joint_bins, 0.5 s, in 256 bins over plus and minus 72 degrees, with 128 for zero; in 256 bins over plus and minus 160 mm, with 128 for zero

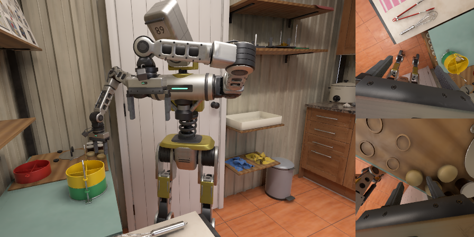R joints 67 133 -125 118 78 -37 -7, 30 -511 48, 0 0 -100, -13 -99 0, 59. L joints 111 8 -88 85 -70 97 -101, 402 -31 364, 0 0 -100, 0 -100 0, 110. Torso joints 472. Base. Camera 983 212 503, -94 -24 -23, -24 97 -3

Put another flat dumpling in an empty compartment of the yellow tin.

131 124 121 124 124 132 132 137 128 128 128 128 128 128 128 255 128 128 128 128
